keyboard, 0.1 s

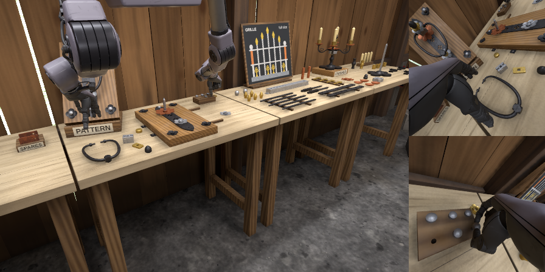R 34 458 1555, 0 100 6, 21 -6 97, 4, tips 14 31 108, 22 58 109, 5 43 70, -11 40 62, -27 38 56. L -423 349 893, 0 100 0, 6 0 -100, 96, tips 15 12 123, 26 -105 124, 5 -106 125, -16 -106 122, -40 -102 103. Base. Camera 1323, -1 43 90, 100 3 0

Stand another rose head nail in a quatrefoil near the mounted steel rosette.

R> r9 x4 middle 0 0 -2 ring 0 0 -1 little 0 0 -1
